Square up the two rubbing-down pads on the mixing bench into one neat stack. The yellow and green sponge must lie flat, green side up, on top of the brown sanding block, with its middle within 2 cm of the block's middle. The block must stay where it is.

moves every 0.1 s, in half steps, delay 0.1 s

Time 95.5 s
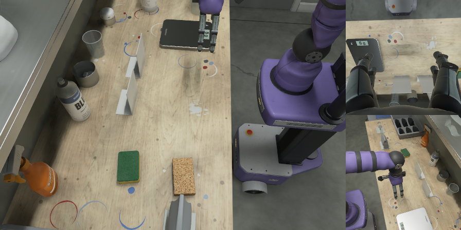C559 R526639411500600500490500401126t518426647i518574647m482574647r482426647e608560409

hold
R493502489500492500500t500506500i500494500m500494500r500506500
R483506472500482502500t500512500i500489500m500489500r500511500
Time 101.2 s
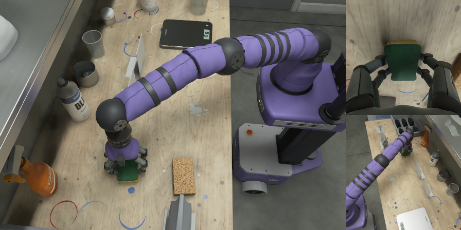C559 R465685316499599487600502507052t518465646i518533647m482533647r482467647e535625371

R511450505i500497499m500497499
R513450505t500501500m500498499
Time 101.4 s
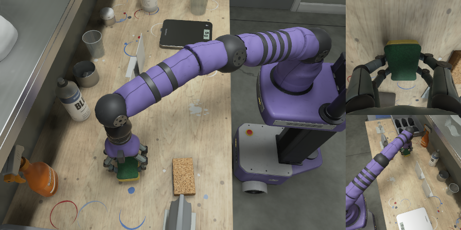C559 R466680317499599487600502507053t518465646i518534647m482533647r482466647e536622371

R517458504i500498500m500498500
R512474501r500502500
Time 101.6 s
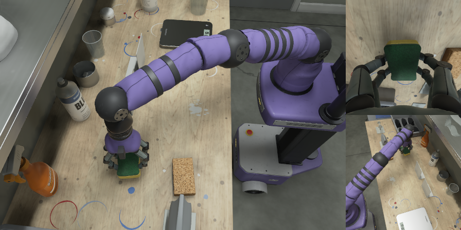C559 R468675317499599487600502507054t518464647i518534647m482534646r482466647e537618372

hold
hold
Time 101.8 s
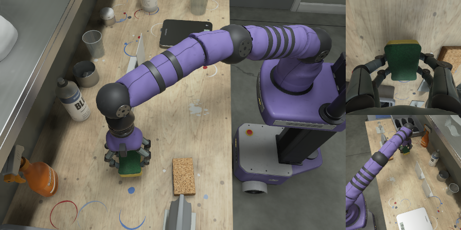C559 R468674317499599487600502507055t518464647i518535647m482535647r482466647e537617372

hold
R524496495
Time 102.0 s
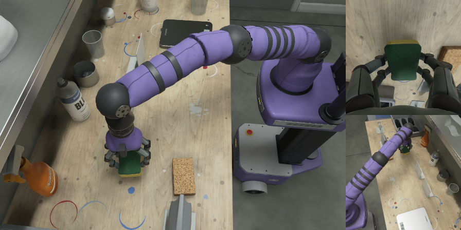C559 R468674317499599487600502507055t518464647i518535647m482535647r482465647e537617372

R551492490
R575488487500502500500
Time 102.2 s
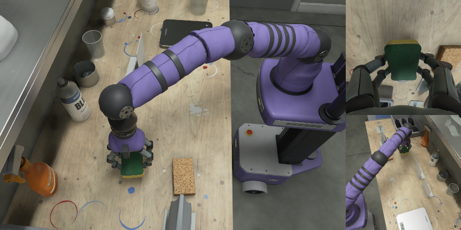C559 R473673316499599488600502507055t518464647i518535647m482535647r482465647e539610375

R588490482
R596490479500502500500
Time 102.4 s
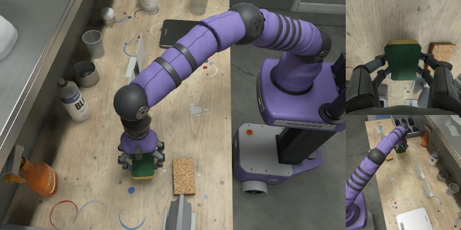C559 R483672314499599488600502506055t518464647i518535647m482535647r482465647e544601378

R596492481
R594502481
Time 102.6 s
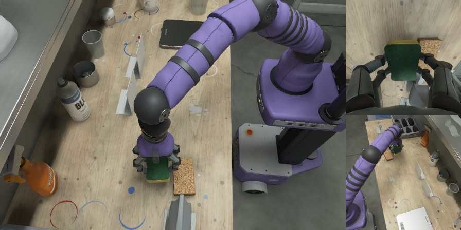C559 R494672312498599488600502506055t518464647i518535647m482535647r482465647e550593380

R588514482500502498500
R559528487
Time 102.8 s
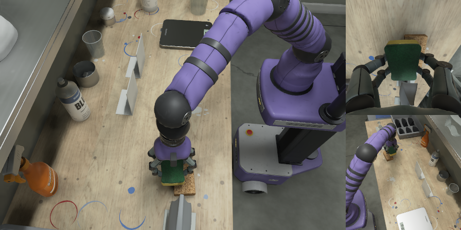C559 R503673309499599487600502505055t518464647i518535647m482535647r482465647e554589380

R526538495
R504534500
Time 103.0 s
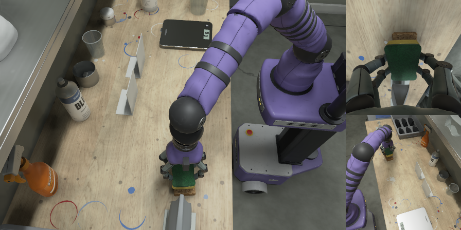C559 R507677309499599487600502505055t518464647i518535647m482535647r482465647e554588380

R500522500
R500508500
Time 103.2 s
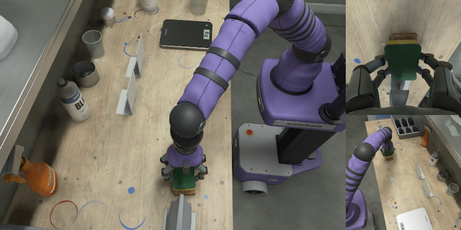C559 R507680309499599487600502505055t518464647i518535647m482535647r482465647e554589379

hold
hold
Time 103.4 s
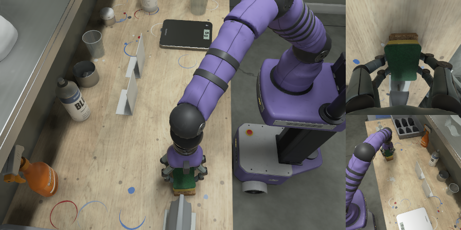C559 R507680309499599487600502505055t518464647i518535647m482535647r482465647e554589379

Rt500501500i500498499m500498499r500502499
Rt500498500i500502500m500502500r500498500
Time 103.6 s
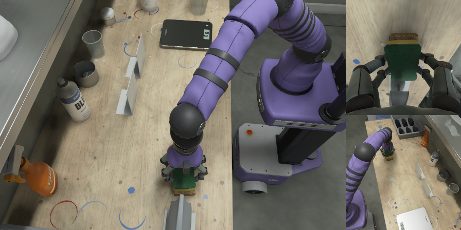C559 R507680309499599487600501505055t518464647i518535647m482535647r482465647e554589379

Rt500494500i500506500m500507500r500494500
Rt500494500i500507500m500507500r500493500
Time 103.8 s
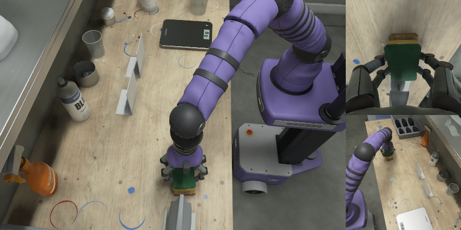C559 R507680309499599487600501505061t518461647i518538647m482538647r482462647e554589379

Rt500495500i500506500m500506500r500494500
Rt500498500i500503500m500503500
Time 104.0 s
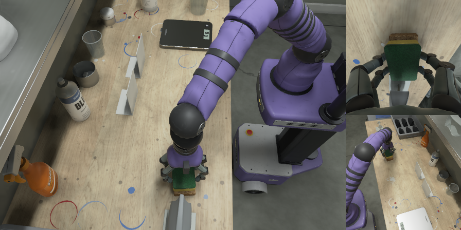C559 R507680309499599487600501505069t518458647i518542647m482542647r482458647e554589379

Rr500499500
hold
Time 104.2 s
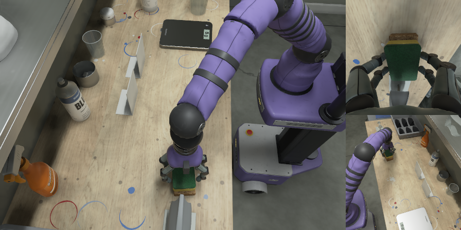C559 R507680309499599487600501505070t518457647i518543647m482543647r482457647e554589379

R500490502t500494500i500506500m500506500r500494500
R502472504t500489500i500511500m500511500r500489500
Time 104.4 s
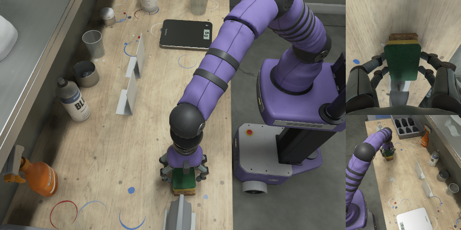C559 R507680309499599488600501505073t518456647i518544647m482544647r482456647e554589380

R503448508
R505426511
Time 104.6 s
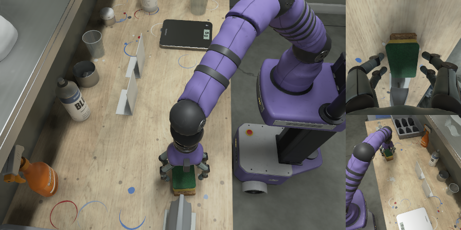C559 R507674310499599487600502505088t518448647i518552647m482552647r482448647e555587381

R510414515
R514412516
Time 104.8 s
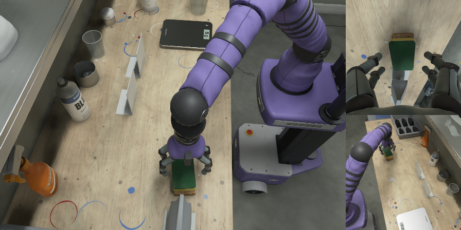C559 R508665311499599487600502505091t518446647i518554647m482553647r482446647e558584383

R514424516
R512442513
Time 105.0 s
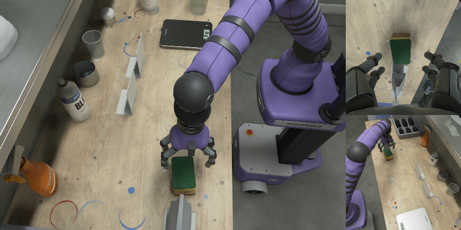C559 R509656313499599487600502505092t518446647i518554647m482554647r482446647e561581385

R509464507
R504486504
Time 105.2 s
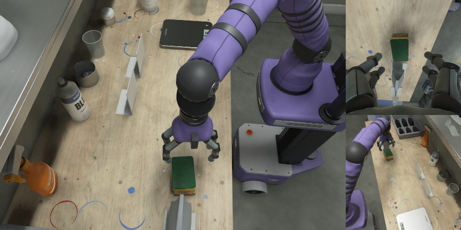C559 R510652314499599487600502505092t518446647i518554647m482554647r482446647e563579386

hold
R500500500
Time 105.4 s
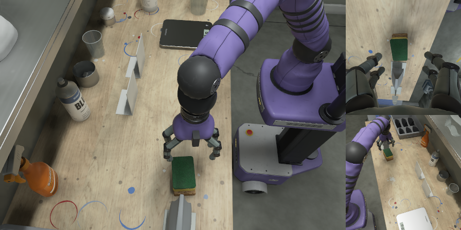C559 R511652314499599487600502505092t518446647i518554647m482554647r482446647e563579386

hold
hold
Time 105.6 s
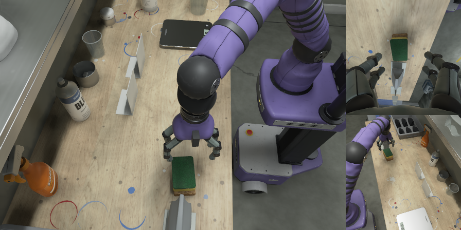C559 R511651314499599487600501505092t518446647i518554647m482554647r482446647e563579386

hold
hold
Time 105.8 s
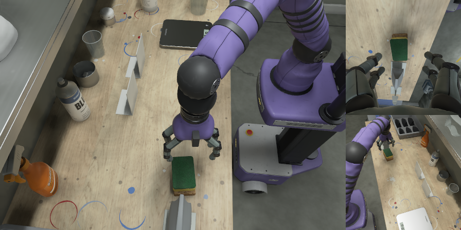C559 R511652314499599487600501505092t518446647i518554647m482554647r482446647e563579386

hold
hold
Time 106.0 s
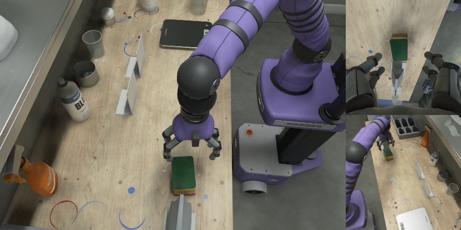C559 R511652314499599487600501505092t518446647i518554647m482554647r482446647e563579386

hold
hold
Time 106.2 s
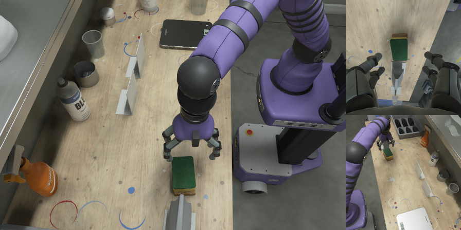C559 R511652314499599487600501505092t518446647i518554647m482554647r482446647e563579386

hold
hold
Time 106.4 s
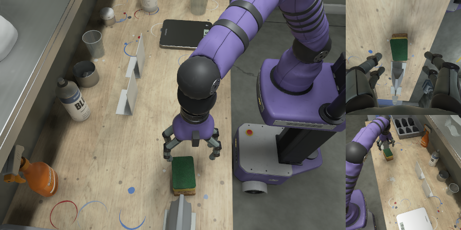C559 R511652314499599487600501505092t518446647i518554647m482554647r482446647e563579386

hold
hold
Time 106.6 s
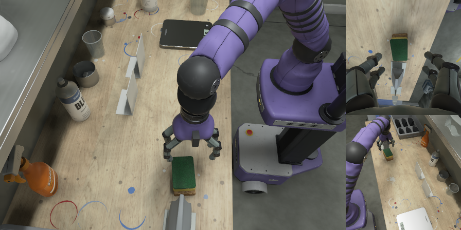C559 R511652314499599487600501505092t518446647i518554647m482554647r482446647e563579386

hold
hold
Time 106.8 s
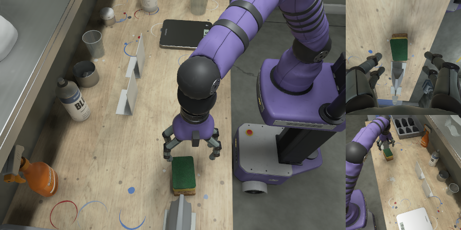C559 R511652314499599487600501505092t518446647i518554647m482554647r482446647e563579386

done
